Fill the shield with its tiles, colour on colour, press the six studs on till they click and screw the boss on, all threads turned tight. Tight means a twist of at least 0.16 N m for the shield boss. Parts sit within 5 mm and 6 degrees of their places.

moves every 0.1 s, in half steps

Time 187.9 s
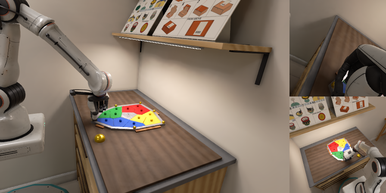C519 R440611461498600504469496595000t525558650i527573652m509562605r486557593l470555585e376485426

R498530495t500492505i498511505
R498514495t500486505i497520505
R497496496t500482506i496527505
R498482499t500482506i497519503
R502470496502502501500i499502500
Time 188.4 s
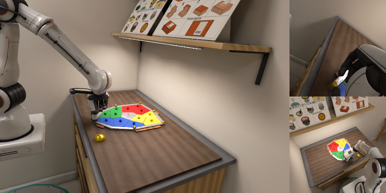C519 R440609460498600503468496595019t525540655i524599657m508562606r486557594l470555585e374485426

R513460480503516499500t499498500i500495500
R522456462500532500500i501495499
R526462455500538500500t500502499
R527470457500536500500
R516484472500524500500
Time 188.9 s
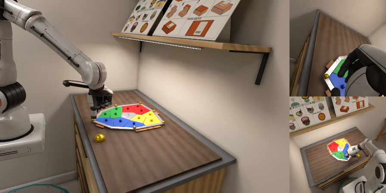C519 R446599451499600505496495600016t524540655i525594656m508562606r486557594l470555585e366483424

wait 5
R500500500
hold
hold
hold
Rt500499502i499501503m500500501
